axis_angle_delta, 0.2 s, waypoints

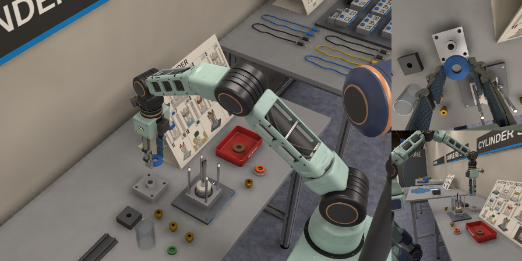R 603 -22 159, 1 -1 -100, -5 -100 1, 44. Camera -104 858 1289, 40 -62 -67, -85 -53 -1

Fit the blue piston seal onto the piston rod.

position: -8.0 -2.7 5.4; rotation: -0.16 0.99 0.00 0.8; gripper: 3.6
